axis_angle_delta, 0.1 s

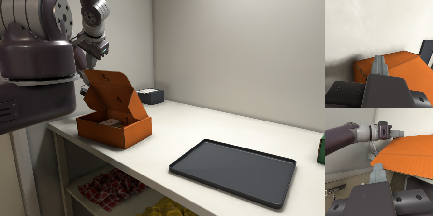R 405 63 283, 36 58 -73, 23 -82 -53, 0. L 548 98 66, 12 -61 -78, -12 -79 60, 0. Base. Camera -203 -615 362, 82 51 -27, 53 -85 -1

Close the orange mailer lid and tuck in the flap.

right position: -0.8 0.0 -1.4; rotation: -0.34 0.78 0.52 0.1; gripper: 0.2
left position: -0.1 -0.1 0.0; rotation: 0.11 0.78 -0.62 0.1; gripper: 0.2
base: 0.0 0.0 0.0
